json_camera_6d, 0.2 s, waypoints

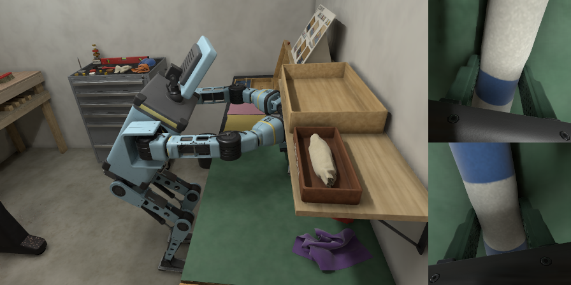R 377 88 1363, 25 85 47, 96 -13 -26, 44. L 401 5 1493, 26 84 48, -95 13 28, 44. Base. Camera 833, -8 -85 -52
{"right": {"position": [0.377, 0.088, 1.363], "rotation": [0.157, -0.516, 0.842, 0.957, -0.132, -0.260], "gripper": 0.044}, "left": {"position": [0.401, 0.005, 1.493], "rotation": [-0.175, 0.528, -0.831, -0.951, 0.130, 0.282], "gripper": 0.044}, "base": [0.000, 0.000, 0.000]}

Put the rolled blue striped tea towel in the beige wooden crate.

{"right": {"position": [0.376, 0.088, 1.363], "rotation": [0.161, -0.516, 0.841, 0.956, -0.131, -0.264], "gripper": 0.034}, "left": {"position": [0.401, 0.005, 1.494], "rotation": [-0.177, 0.530, -0.829, -0.950, 0.127, 0.285], "gripper": 0.034}, "base": [0.000, 0.000, 0.000]}
